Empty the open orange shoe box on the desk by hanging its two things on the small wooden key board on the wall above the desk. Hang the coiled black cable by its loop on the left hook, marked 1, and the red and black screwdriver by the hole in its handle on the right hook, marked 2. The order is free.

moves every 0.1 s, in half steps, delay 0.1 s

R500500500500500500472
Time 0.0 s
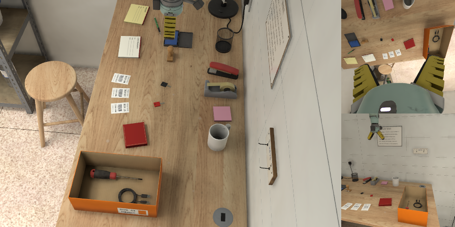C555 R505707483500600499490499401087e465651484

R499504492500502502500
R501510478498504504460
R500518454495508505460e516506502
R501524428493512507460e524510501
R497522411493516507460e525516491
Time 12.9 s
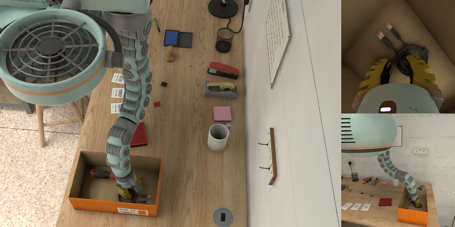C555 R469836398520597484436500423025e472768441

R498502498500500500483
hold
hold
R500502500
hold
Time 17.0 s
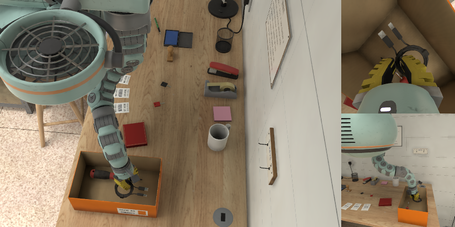C555 R468819400521596484434502425012e445754445

R539432509509544475500
R558424505514556470500
R576426506521562464500e525502509
R589438501529564463500
R593452500535562462500
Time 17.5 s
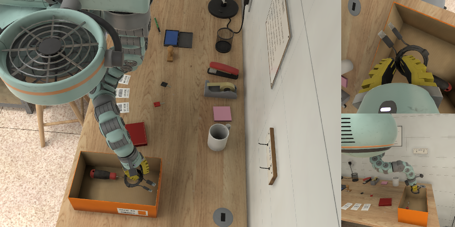C555 R483801402537591482411529464012e450753449

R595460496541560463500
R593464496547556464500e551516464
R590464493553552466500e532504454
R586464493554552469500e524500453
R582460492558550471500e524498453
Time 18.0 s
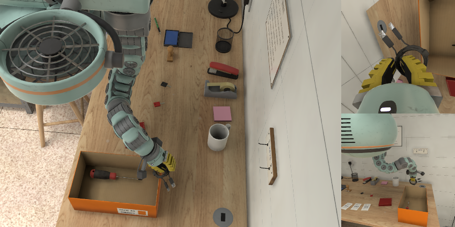C555 R505792401556582491420556522012e460757442

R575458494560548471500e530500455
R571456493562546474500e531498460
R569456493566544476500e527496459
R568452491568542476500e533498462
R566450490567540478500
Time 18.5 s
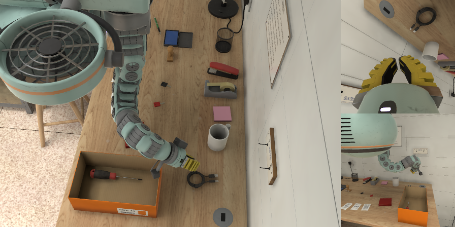C555 R525781398574567505456542579006e468756430

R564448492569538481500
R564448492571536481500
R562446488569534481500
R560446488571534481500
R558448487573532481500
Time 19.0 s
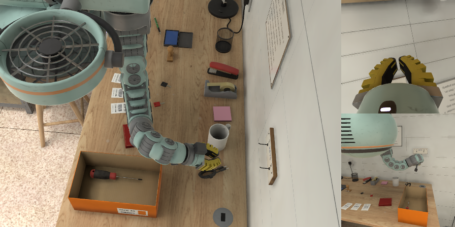C555 R544766395589543514494482598006e484756423

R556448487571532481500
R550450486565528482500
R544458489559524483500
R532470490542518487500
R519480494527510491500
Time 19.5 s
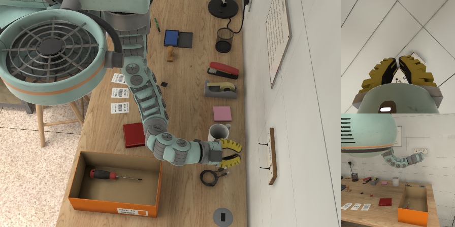C555 R557753392598520509508429570006e494753424

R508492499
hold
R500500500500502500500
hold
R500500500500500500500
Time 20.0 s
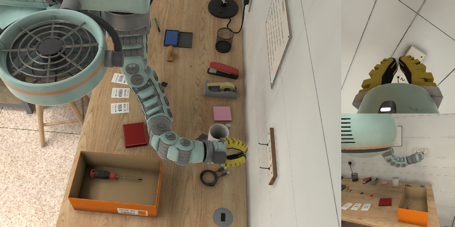C555 R559752391598517507508423564006e495753425

R500502502498498500503
R498506504492496501500
R495514509481492504507
R494528517463482505500
R495540526449472508500
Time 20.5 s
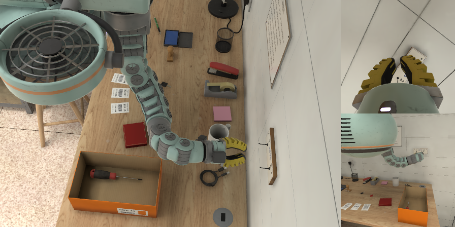C555 R559753392598518509507428569016e495754425

R494550529436466510500
R492552531430462509507
R492556531428458509500
R494556529428454509500
R494556529429452507500
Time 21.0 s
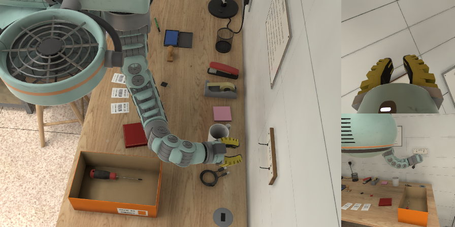C555 R557766400590536524484476596024e491755423

R494556529431450505506
R492558529433448503500
R491556525433446503500
R489556523435446504500
R489554523437444502500
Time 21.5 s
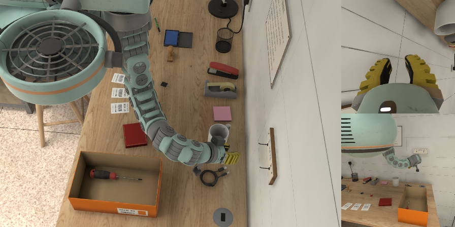C555 R555782408572561532438536570032e491756422

R489554521439442502500
R488554519439440502500
R488552519441438504500
R486550516443436505500
R486548514445434505500
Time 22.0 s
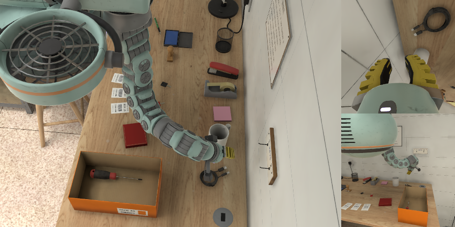C555 R551797414553580528416555501032e492756424

R484548512447434505500
R482548514449434508500
R480548514449432508500
R480546512451432508500
R481542510453432508500
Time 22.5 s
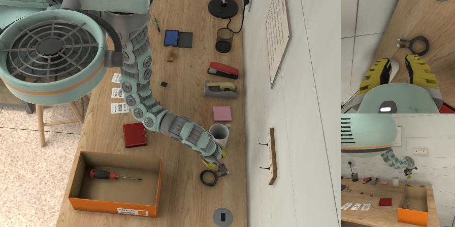C555 R547810417534593513437533430032e492757428

R483536508457436507500
R483532508463444507500
R487524504473460507500
R496514501483476504500
R498506502494488501500
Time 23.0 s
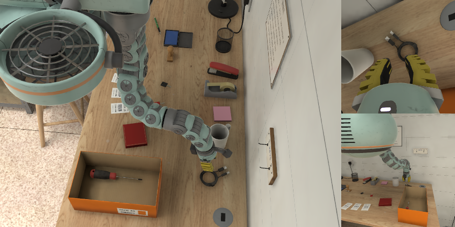C555 R543818418526597496478502402032e491758431

R498502502498496500500
hold
hold
R498518502500498500500
R496540501500494500500
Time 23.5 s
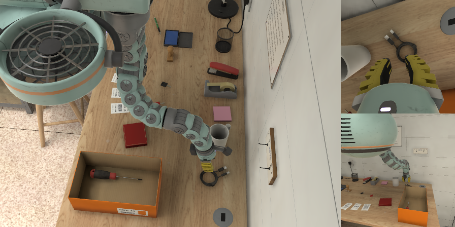C555 R543818419526597495482500402032e491758431

R496558503500490500500
R498564502500488500500
R502556500
R508542499500498500500
R508530501
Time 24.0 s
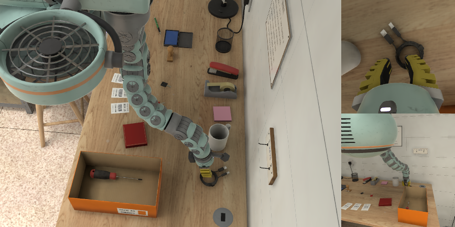C555 R542832419526597497489500401032e495763433

R508520499
R502512500
hold
R500504502500500500490
R500504502500500500490
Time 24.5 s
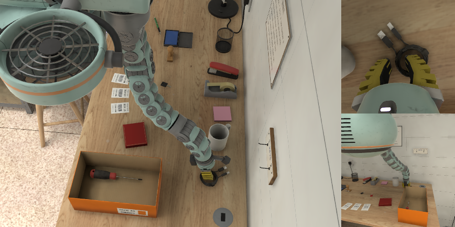C555 R543837419526597497489500401032e499764435

R500504502500500500490
hold
hold
R498504500500500500479
R498504500
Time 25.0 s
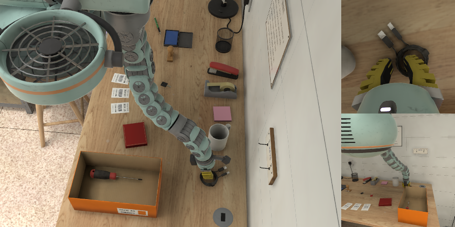C555 R543837419525597497489500401024e499764435

hold
hold
hold
hold
hold
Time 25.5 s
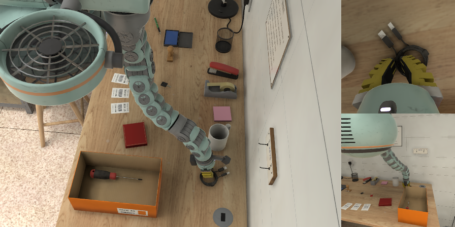C555 R543837419525597497489500401011e499764435

R498492502
R496476501500500500504
R494454499500500500504
R492440497
R490444499
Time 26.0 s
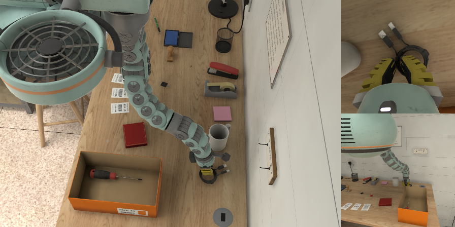C555 R542830419526597496489499401011e495763433

R492458501e478480483
R496476499
hold
R500498500
hold
hold
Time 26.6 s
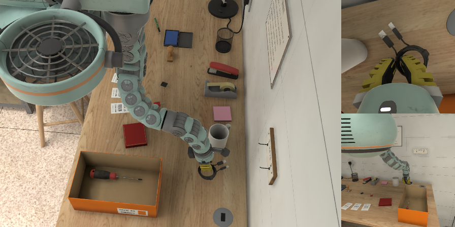C555 R541822419525597497489500401011e490759430

hold
R502494500506508499500
R506486499512518498500
R511476495523534497500
R513468494533548496500
R515456492543560495500
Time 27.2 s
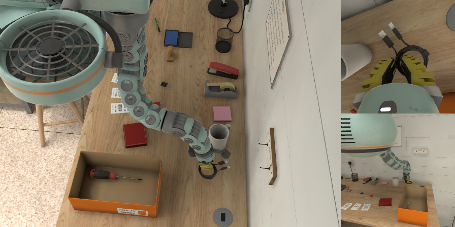C555 R542820419527596502476509403011e490758429

R517450492549566494500
R517448490551568494500
R515448490553568497500
R518444488553566497500
R516444488555566497500
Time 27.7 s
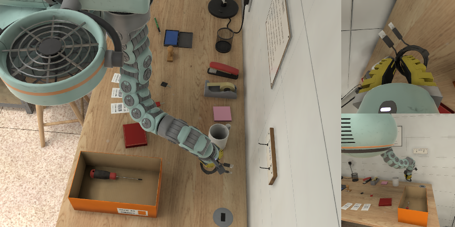C555 R546807417539589524429546446011e490756424

R514446488555566497500
R514446486557564499500
R514444482559562499500
R515442480561560500500
R510442481562558502500
